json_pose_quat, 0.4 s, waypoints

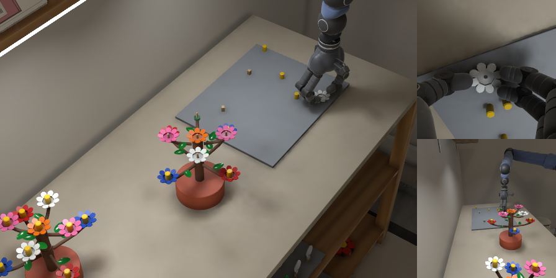R 588 -383 20, 2 3 -100, 62 78 3, 35, tips 0 -31 160, 15 27 161, -15 27 161. Base. Camera 306 1153 1390, 27 -65 -71, -93 -36 -3
{"arm": {"position": [0.588, -0.383, 0.020], "rotation": [0.004, 0.331, 0.944, 0.017], "gripper": 0.035, "thumb": [0.000, -0.031, 0.160], "index": [0.015, 0.027, 0.161], "middle": [-0.015, 0.027, 0.161]}, "base": [0.000, 0.000, 0.000]}

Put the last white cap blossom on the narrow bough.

{"arm": {"position": [0.588, -0.383, 0.026], "rotation": [0.005, 0.331, 0.944, 0.016], "gripper": 0.018, "thumb": [0.000, -0.028, 0.158], "index": [0.015, 0.019, 0.159], "middle": [-0.015, 0.018, 0.159]}}
